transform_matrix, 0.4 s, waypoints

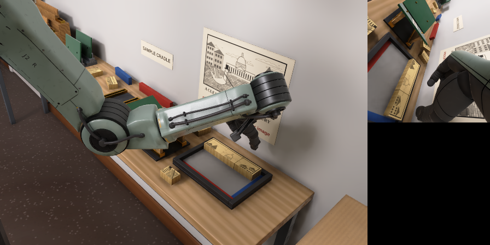R 398 -488 133, 33 -27 -90, 64 76 0, 32, tips 19 21 148, 20 91 150, 8 52 89, -13 48 80. Base. Camera -346 -540 646, 80 25 -55, 32 -95 5
matrix: -0.691 0.644 0.327 0.398 0.583 0.765 -0.275 -0.488 -0.427 0.000 -0.904 0.133; gripper: 0.032; thumb: 0.019 0.021 0.148; index: 0.020 0.091 0.150; middle: 0.008 0.052 0.089; ring: -0.013 0.048 0.080
base: 0.000 0.000 0.000

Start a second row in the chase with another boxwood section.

matrix: -0.504 0.808 0.305 0.450 0.695 0.589 -0.412 -0.423 -0.513 0.005 -0.859 0.169; thumb: 0.020 0.020 0.148; index: 0.019 0.092 0.150; middle: 0.007 0.052 0.089
